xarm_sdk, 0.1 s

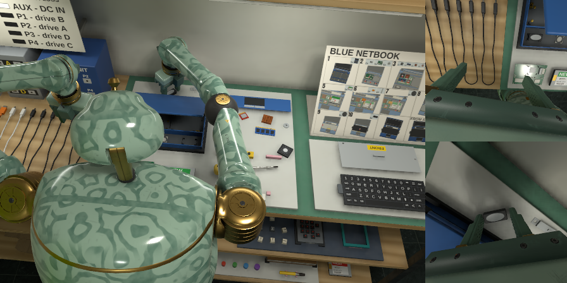R 675 9 867, 10 11 -99, 75 -66 0, 51. L 391 211 1008, 9 -2 -100, -17 -98 0, 110. Base. Camera -261 -186 1842, 60 2 -80, 8 -100 3
right.set_servo_cartesian([674.9, 8.5, 867.5, 179.8, -8.3, 48.6])
right.set_gripper_position(394)
left.set_servo_cartesian([391.0, 211.4, 1007.6, 180.0, -5.3, -10.0])
left.set_gripper_position(850)
base.move(0.0, 0.0, 0.0)

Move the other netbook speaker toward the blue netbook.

right.set_servo_cartesian([675.5, 8.6, 867.7, 179.8, -8.3, 48.6])
right.set_gripper_position(85)
left.set_servo_cartesian([390.9, 211.5, 1007.6, 180.0, -5.3, -10.0])
base.move(0.0, 0.1, 0.0)
